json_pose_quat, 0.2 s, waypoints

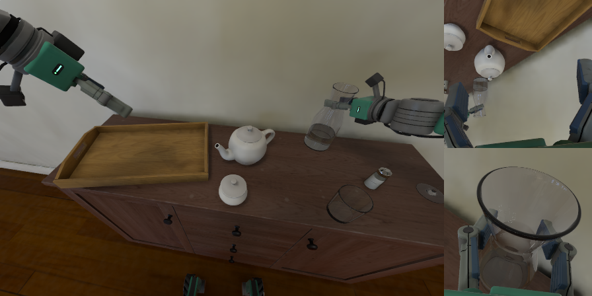R 664 -369 77, 88 32 -35, 34 -94 0, 54. L 440 251 194, 41 -34 -85, 64 77 0, 116. Base. Head 3 46. Camera 125 2 383, 70 3 -72, 5 -100 0
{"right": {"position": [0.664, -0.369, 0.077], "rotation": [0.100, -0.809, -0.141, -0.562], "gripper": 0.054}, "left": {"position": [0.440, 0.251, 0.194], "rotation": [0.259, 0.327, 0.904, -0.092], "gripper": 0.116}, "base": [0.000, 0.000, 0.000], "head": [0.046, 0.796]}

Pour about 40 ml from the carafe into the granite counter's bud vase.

{"right": {"position": [0.664, -0.369, 0.107], "rotation": [0.099, -0.807, -0.142, -0.564], "gripper": 0.044}, "left": {"position": [0.439, 0.251, 0.194], "rotation": [0.260, 0.327, 0.904, -0.092]}}
